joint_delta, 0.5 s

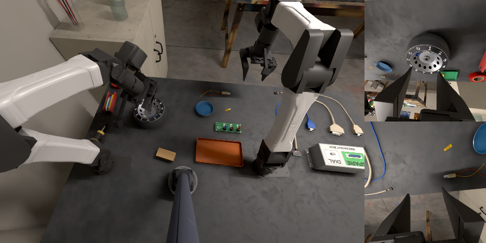R joints 1 27 72 83 91 2, 400 -293 119, -2 -1 -100, 2 100 -1, 75. L joints 34 -18 124 51 89 5, 262 158 106, 32 -23 -92, 49 87 -5, 60. Camera -94 1 628, 49 1 -87, 1 -100 0

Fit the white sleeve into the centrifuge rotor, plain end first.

L500531452555501500500
